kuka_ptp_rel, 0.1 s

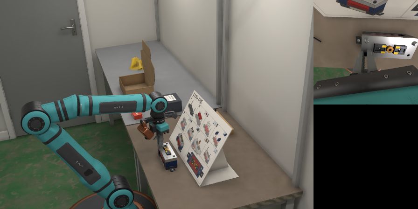R joints -20 -35 135 0 80 168, 288 82 76, 0 0 -100, 54 -84 1, 8. Base. Camera 360 -1512 1108, -4 89 -46, 100 1 -6

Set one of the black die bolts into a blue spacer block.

GRIP(0.0)
